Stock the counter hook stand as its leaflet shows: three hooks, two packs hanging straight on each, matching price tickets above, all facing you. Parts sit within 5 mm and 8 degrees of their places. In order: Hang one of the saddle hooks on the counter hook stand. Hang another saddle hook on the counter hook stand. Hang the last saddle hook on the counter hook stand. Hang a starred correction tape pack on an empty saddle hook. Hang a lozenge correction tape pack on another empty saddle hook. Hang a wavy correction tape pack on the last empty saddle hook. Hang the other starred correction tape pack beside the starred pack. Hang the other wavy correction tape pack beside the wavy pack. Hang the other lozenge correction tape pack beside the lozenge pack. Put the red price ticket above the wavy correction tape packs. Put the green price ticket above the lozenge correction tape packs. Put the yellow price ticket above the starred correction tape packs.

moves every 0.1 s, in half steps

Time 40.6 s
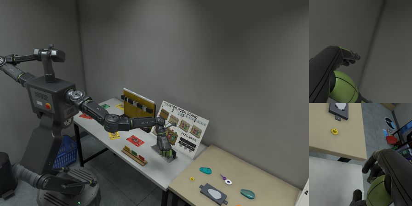C529 R528738509500600500540500408022t517521607i517572608m506544574r490540566l478539559e445679508 L300642703555551566557535426096t515512623i521394624m504394625r487393622l472396602e216643635

R497496504
R497496506
hold
R499496504
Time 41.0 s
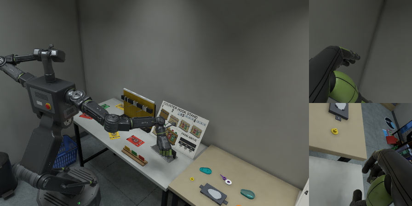C529 R528737510500600500540500408022t517521607i517572608m506544574r490540566l478539559e445679508 L300642703555551566557535426096t515512623i521394624m504394625r487393622l472396602e216643635

hold
hold
B500502505
B498507518
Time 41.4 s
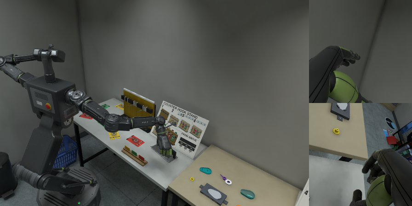C529 R529738512499600500541500409022t517521607i517572608m506544574r490540566l478539559e445679509 L298642702554551567558535427096t515512623i521394624m504394625r487393622l472396602e215643634

B496513535
B494519550
B494523558
B493523559
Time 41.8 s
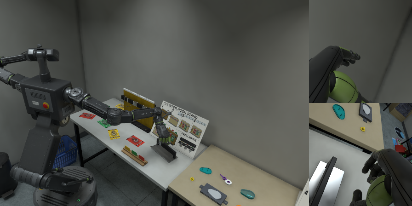C529 R526737545500600500555500416022t517521607i517572608m506544574r490540566l478539559e445679527 L268643697543551575569535437096t515512623i521394624m504394625r487393622l472396602e199644619

B494520554
B495516543
B497510526
hold
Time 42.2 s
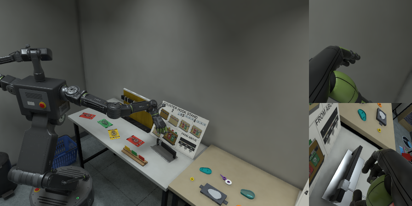C529 R521737568500600500563500423022t517521607i517572608m506544574r490540566l478539559e442679544 L248643690535551579576535444096t515512623i521394624m504394625r487393622l472396602e187643602

hold
hold
hold
hold
